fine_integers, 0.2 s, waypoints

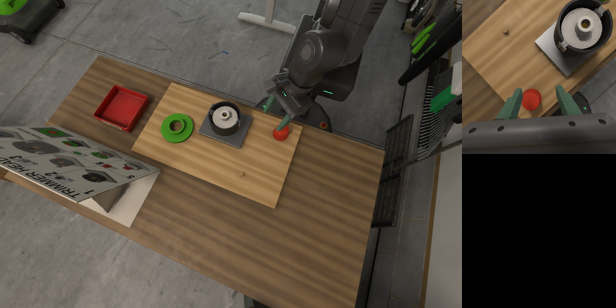R 399 -85 107, 24 -20 -95, -62 -78 1, 58. Camera 736 -64 676, -31 -16 -94, -37 93 -3
39885,-8516,10716,28255,-9876,4538,5761

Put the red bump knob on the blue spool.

39104,-4808,7299,28196,-10294,4461,5761
